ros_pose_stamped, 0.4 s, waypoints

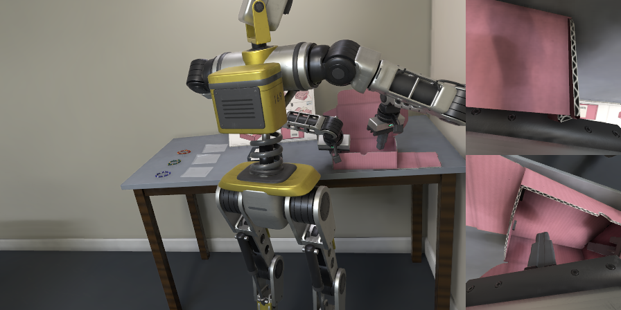R 394 -243 61, 24 24 -94, -71 70 0, 0. L 389 -80 25, 66 17 -74, -17 98 8, 13. Base. Camera -883 -475 571, 77 53 -35, 50 -85 -17
right_pose: {position: {x: 0.3938, y: -0.2429, z: 0.0615}, orientation: {x: -0.379, y: 0.909, z: 0.066, w: 0.160}}
right_gripper: {position: 0.0000}
left_pose: {position: {x: 0.3889, y: -0.0802, z: 0.0253}, orientation: {x: -0.066, y: 0.929, z: 0.067, w: 0.357}}
left_gripper: {position: 0.0125}
base: {forward: 0.0000, left: 0.0000, turn_left: 0.000}

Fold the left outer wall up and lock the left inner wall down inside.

right_pose: {position: {x: 0.3957, y: -0.2434, z: 0.0606}, orientation: {x: -0.379, y: 0.909, z: 0.066, w: 0.160}}
right_gripper: {position: 0.0004}
left_pose: {position: {x: 0.3863, y: -0.0778, z: 0.0241}, orientation: {x: -0.075, y: 0.925, z: 0.068, w: 0.367}}
left_gripper: {position: 0.0275}
base: {forward: -0.0001, left: 0.0000, turn_left: 0.000}
